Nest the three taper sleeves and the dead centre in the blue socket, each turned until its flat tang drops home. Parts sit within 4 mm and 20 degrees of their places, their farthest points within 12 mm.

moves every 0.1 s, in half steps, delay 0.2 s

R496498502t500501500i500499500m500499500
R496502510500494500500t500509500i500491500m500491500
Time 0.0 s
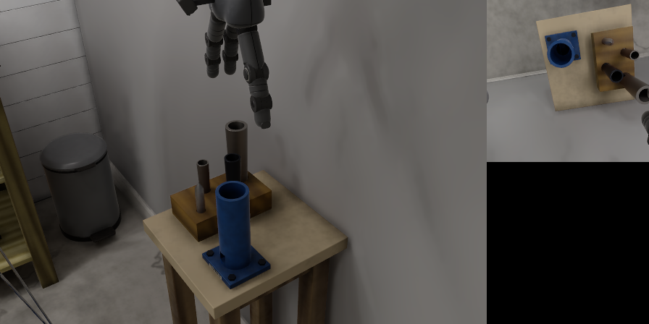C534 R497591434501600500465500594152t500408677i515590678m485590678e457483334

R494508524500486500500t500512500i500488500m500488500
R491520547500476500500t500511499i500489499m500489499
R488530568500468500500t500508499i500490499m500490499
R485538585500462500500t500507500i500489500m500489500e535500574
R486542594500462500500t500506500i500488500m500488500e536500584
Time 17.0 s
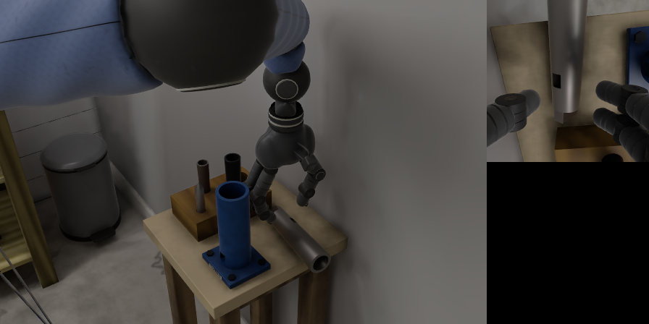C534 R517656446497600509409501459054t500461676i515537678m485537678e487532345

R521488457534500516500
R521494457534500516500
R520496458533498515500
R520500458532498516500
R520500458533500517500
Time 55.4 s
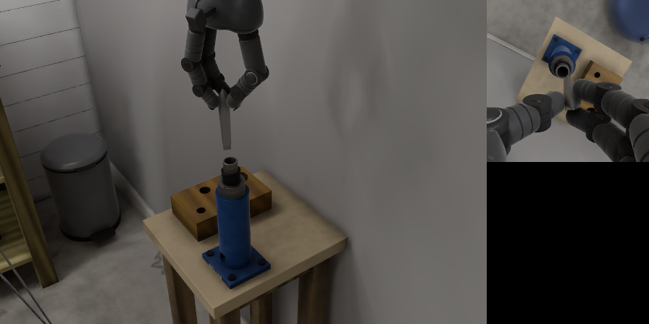C534 R493591428497600502415496552002t500486676i515514678m485509678e457490325

hold
hold
R497502503499488501500
R496508504497474500500
R495516506497472500500
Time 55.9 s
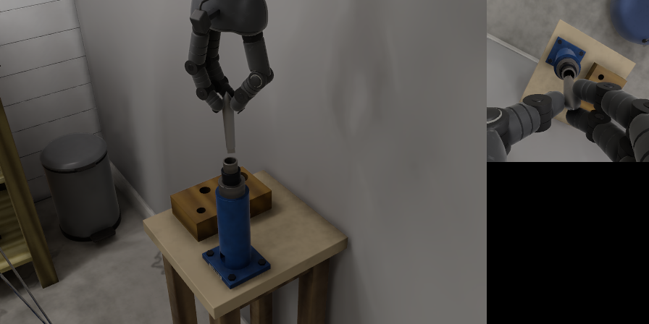C534 R493592428497600501412497547002t500486676i515514678m485509678e457490326

R496524504500476500500e509506505
R497530503500478500500
R497534500500478500500
R496538502500478500500
R497542503500478500500
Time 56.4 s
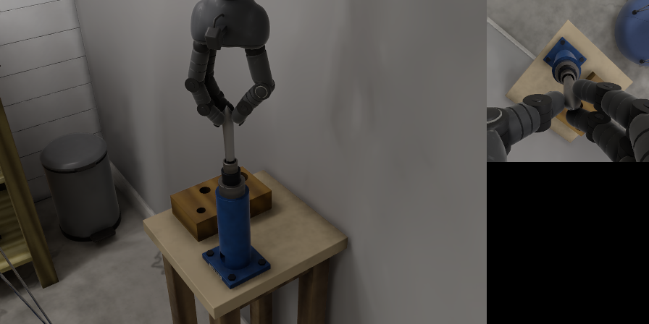C534 R493601428496600499403497526002t500486676i515514678m485509678e460491328

R497544503501478499500
R497542503501478499500e513520498
R496532502500486500500e511516500
R496522502e510514498
R497516500e507514496
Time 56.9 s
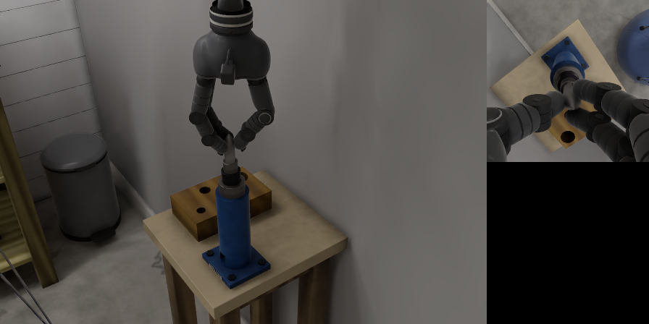C534 R493611428497600498400497509002t500486676i515514678m485509678e464496330

R497512500e506512497
Re503508494
hold
R497502500
hold
hold
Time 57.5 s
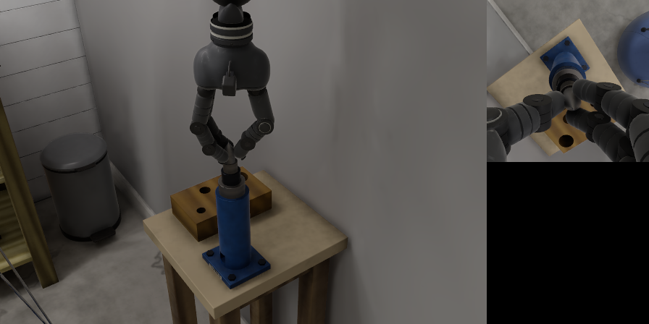C534 R493614429497600499400497509002t500487676i515514678m485509677e465497330

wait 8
R497500500t500505498i500494498m500498499
R497498500t500501500i500499500m500499500
Rt500499500i500501500m500501500
R496496502t500497500i500503500m500503500
R496482502t500496500i500504500m500504500
R496462502t500493500i500507500m500511500
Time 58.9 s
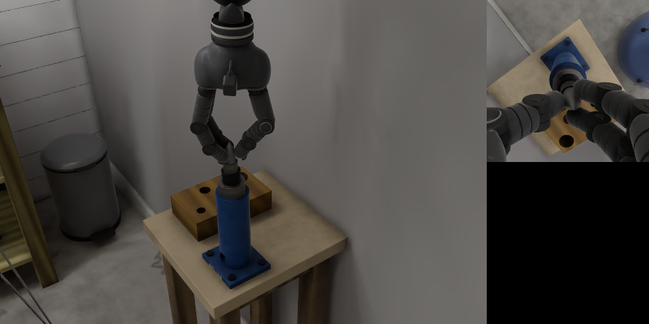C534 R493614428497600499400497509005t500485676i515515678m485510678e465497330

R497436500t500484500i500515500m500520500e479476491
R497418500t500483500i500516500m500521500e471466492
R497410503m500515501e472464495
R499414504e473466499
R500430503i500502500m500502500e477470501
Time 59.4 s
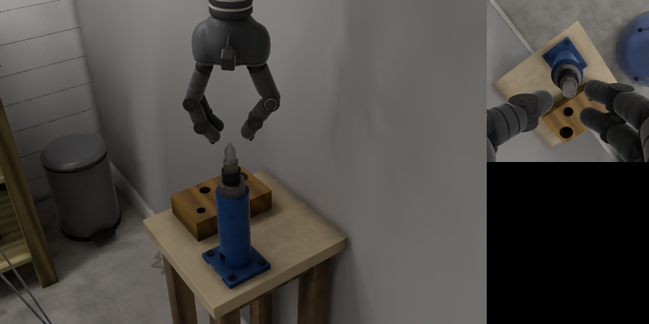C534 R493597428497600499400497509043t500466677i515532678m485532678e459490328

R497452503e479470505
R497474500e486478503
Re494494500
hold
hold
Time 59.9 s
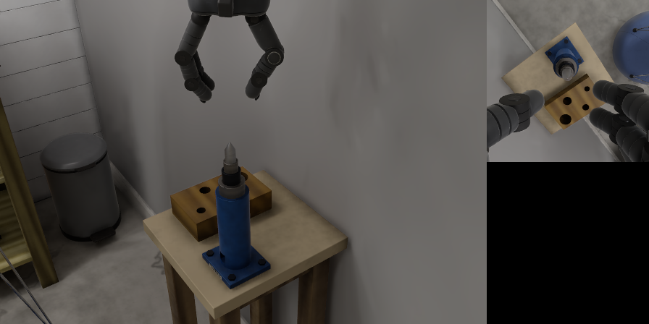C534 R493586428497600499400497509047t500465677i515534678m485534678e454483330

hold
hold
hold
hold
hold
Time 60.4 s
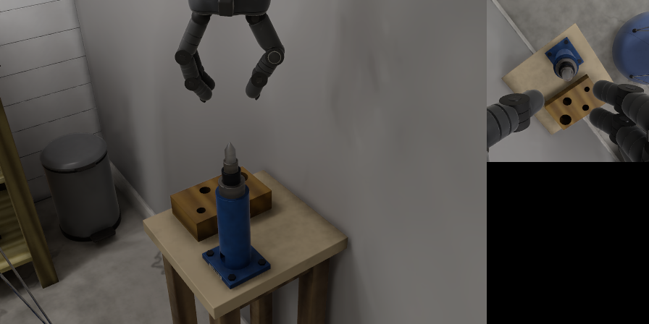C534 R493586428497600499400497509047t500465677i515534678m485534678e454483330

hold
hold
hold
hold
hold
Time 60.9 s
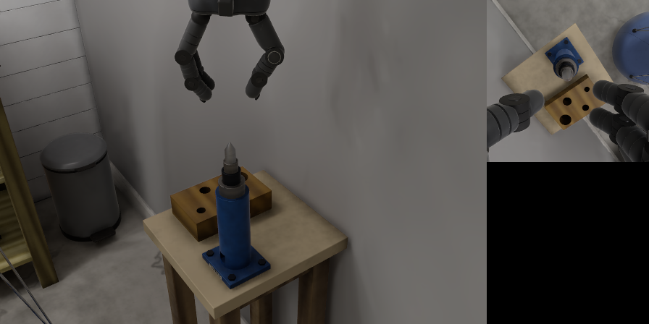C534 R493586428497600499400497509047t500465677i515534678m485534678e454483330

done
